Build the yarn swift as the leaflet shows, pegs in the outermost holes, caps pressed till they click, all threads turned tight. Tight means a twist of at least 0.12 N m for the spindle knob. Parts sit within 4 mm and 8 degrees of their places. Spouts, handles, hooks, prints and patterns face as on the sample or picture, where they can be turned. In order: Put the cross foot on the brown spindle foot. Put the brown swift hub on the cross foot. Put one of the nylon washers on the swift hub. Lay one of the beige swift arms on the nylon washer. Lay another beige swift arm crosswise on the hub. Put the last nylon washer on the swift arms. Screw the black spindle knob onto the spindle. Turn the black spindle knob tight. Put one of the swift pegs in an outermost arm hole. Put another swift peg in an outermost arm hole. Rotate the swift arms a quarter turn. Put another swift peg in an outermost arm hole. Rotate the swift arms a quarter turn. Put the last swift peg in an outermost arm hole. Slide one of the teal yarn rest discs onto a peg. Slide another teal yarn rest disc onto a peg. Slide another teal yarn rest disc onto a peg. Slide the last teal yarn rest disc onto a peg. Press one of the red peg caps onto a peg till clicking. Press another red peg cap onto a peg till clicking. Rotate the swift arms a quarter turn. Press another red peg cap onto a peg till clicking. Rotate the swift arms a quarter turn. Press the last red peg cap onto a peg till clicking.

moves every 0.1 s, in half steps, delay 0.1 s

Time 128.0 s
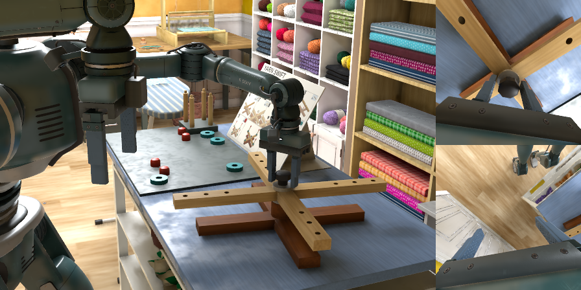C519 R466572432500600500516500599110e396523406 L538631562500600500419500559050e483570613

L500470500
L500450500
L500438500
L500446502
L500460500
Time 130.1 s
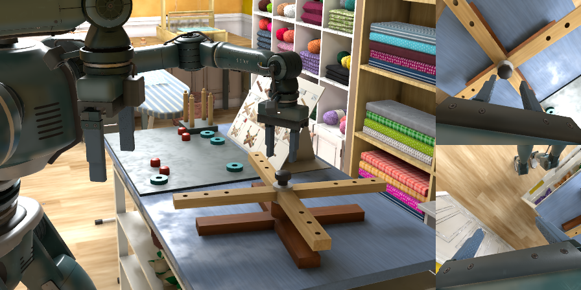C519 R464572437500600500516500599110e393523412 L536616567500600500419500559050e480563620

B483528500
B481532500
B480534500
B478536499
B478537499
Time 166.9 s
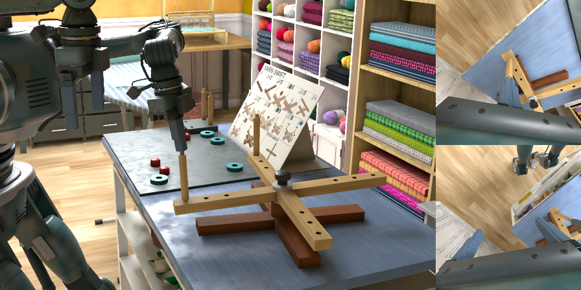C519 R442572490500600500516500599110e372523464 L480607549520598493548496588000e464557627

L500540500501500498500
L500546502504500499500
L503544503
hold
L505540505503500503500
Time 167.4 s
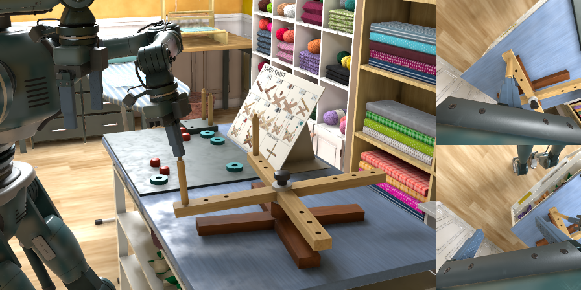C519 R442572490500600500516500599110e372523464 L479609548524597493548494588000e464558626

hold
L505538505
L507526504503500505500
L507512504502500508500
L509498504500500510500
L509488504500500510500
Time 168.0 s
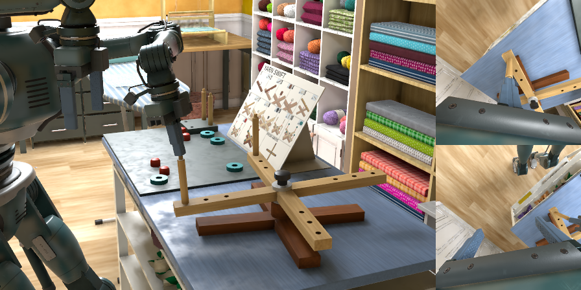C519 R442572490500600500516500599110e372523464 L479608548522597493548495588000e464557627

L509484504500500508500
L509484502498500507500
L508486500498500507500
L506488500
L502490500500500502500
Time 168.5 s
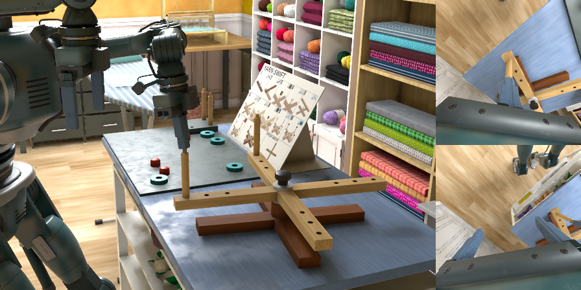C519 R443572490500600500516500599110e372523464 L482604549514599492548500588000e464557627

L502492500500500502531
hold
hold
hold
hold
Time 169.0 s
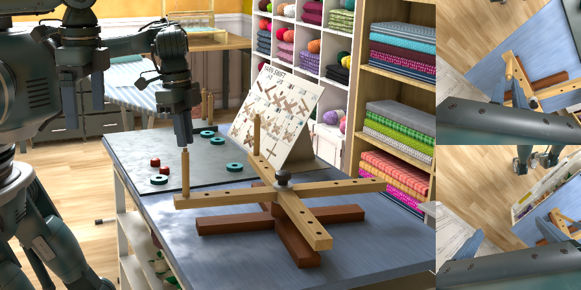C519 R443572490500600500516500599110e372523464 L482603549513599493548500588020e464556627

hold
L500502500500500498500
L500506500497500495500
L502512500494500491500
L504520499493500489500
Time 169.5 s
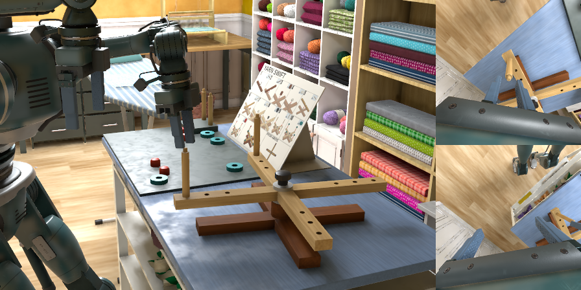C519 R443572490500600500516500599110e372523464 L482604549516598491548500588031e465557628

L504524499493500487500
L504524499492498485500
L503522497492500484500
L503522497492500484500
L504522499492500485500
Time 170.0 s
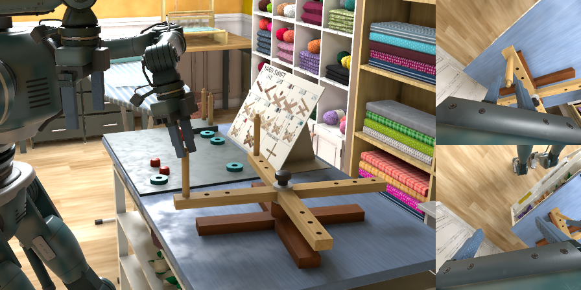C519 R443572490500600500516500599110e372523464 L483610548529594484548500588031e465559632

L504520499493500487500
L502516500493500489500
L502510500
hold
L500500498
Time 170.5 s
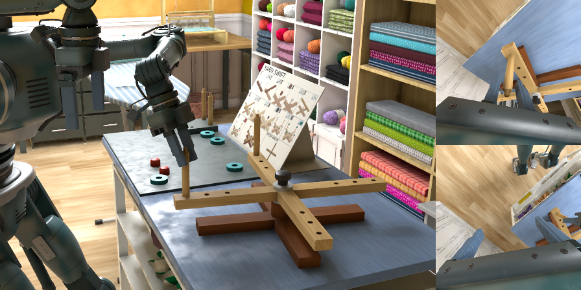C519 R443572490500600500516500599110e372523464 L484613548537590479548500588031e466561634

L498500499500500500469
hold
hold
hold
hold
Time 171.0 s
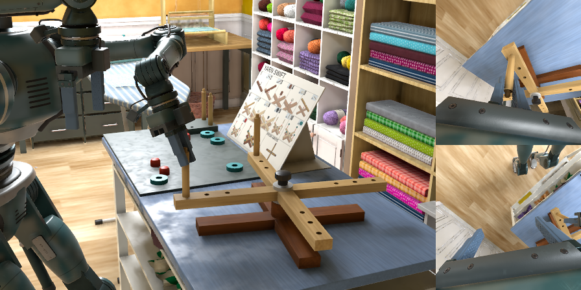C519 R443572490500600500516500599110e372523464 L484614548537590479548500588016e466561634

hold
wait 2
L499500521
L497500544
L497500571
L500500591
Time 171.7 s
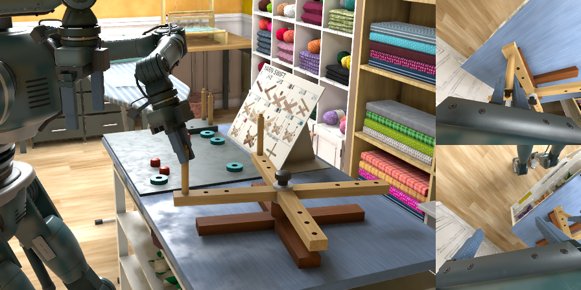C519 R443572490500600500516500599110e372523464 L483614556537591479548501588016e466561643

L509500603
L518500605
L530500604
L537500600
L549500595
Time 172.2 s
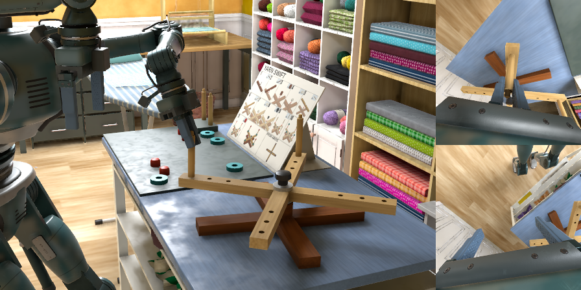C519 R443572490500600500516500599110e372523464 L486614581536591479548501588016e462562664

L558500591
L567498586e464500563
L574498580
L582498570
L585500561
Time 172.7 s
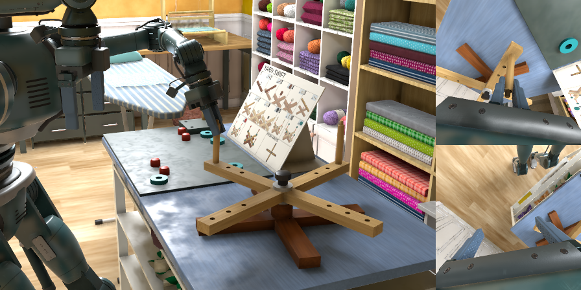C519 R443572490500600500516500599110e372523464 L504614606536591480548500588016e452563684

L584500549
L578500538
L566500525
L556500519
L549500513
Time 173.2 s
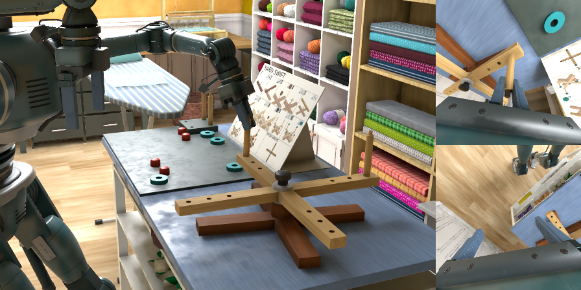C519 R443572490500600500516500599110e372523464 L523614616536591480548500588016e453565682

L542500510500500498515
L524498506
hold
L500500500
hold
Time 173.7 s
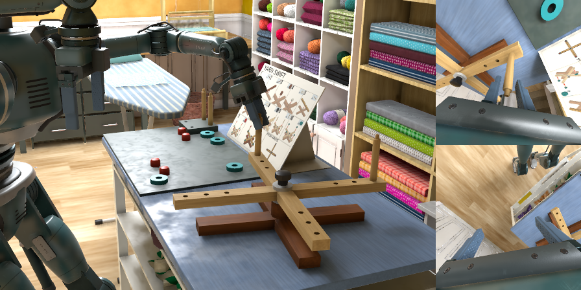C519 R443572490500600500516500599110e372523464 L529613618537591480548500588031e454565680

hold
hold
hold
L498500500
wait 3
L500482500
L500462500
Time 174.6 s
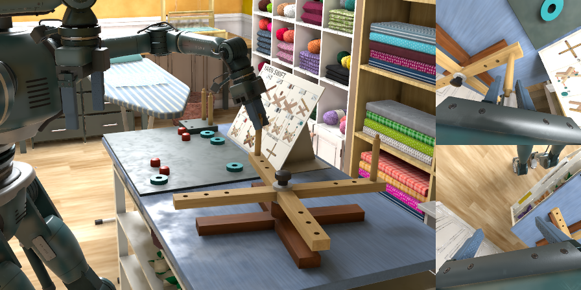C519 R443572490500600500516500599110e372523464 L529613618537591480548500588031e454565681

L498440509500494498500
L492434525500488500500
L484448558500482500500
L476470586500476500500e458486554
L470494602498472500500e450498562
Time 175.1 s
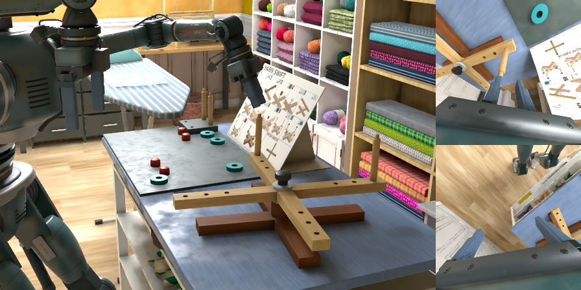C519 R443572490500600500516500599110e372523464 L525599629540590485537500593031e449560687

L469510605499472502504e445506561
L470518604500476502500
L470518602500476500500
L470518602500476500500
L470516602502478500500
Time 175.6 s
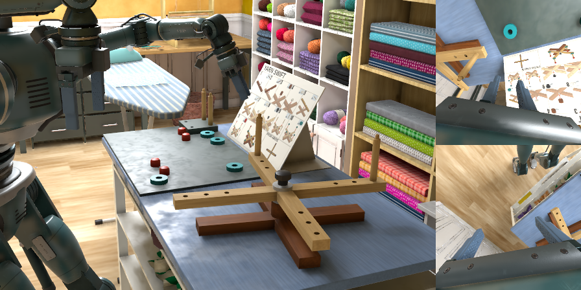C519 R443572490500600500516500599110e372523464 L517603657542590494514501599035e433563703

L470516604500478502500
L470516604500478502500
L470514604500478500500
L469514605500478500500
L470514602500480500500
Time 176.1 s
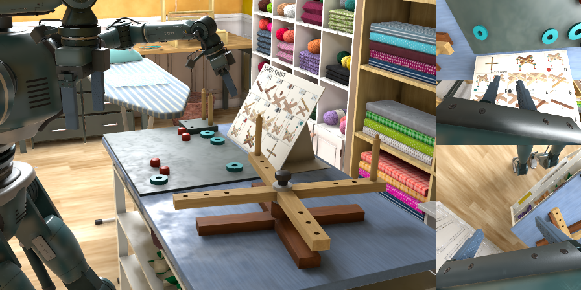C519 R443572490500600500516500599110e372523464 L509606682543590501495501600035e420566710

L470514604502480500500
L471514606502478500500
L470512604500478500500
L470512604500478500500
L470514604500478502500
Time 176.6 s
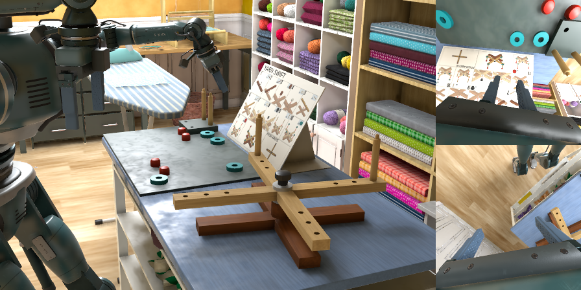C519 R443572490500600500516500599110e372523464 L500610713541590511474501597035e404569715

L470514604500478502500
L472516602500478500500
L473524598502476500500
L475530589502476500500
L483536562502482500500
